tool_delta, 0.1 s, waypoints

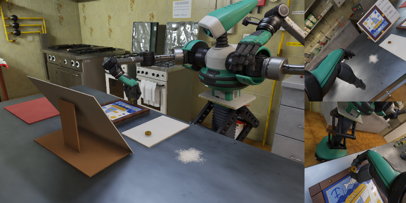R -112 400 1180, 2 100 -1, 99 -3 -13, 18, tips 16 30 124, 24 62 126, 7 64 125, -10 43 56, -22 42 51. L 319 161 797, -13 99 -9, 82 16 56, 96, tips 15 12 123, 21 -106 124, 4 -106 125, -13 -107 122, -28 -104 102. Base. Camera 468, 0 34 94, 100 1 0

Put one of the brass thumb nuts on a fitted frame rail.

R501500501500501500486t501513496i499493498m500495498r500500500l501499501 L499499500498500499500 B500500500
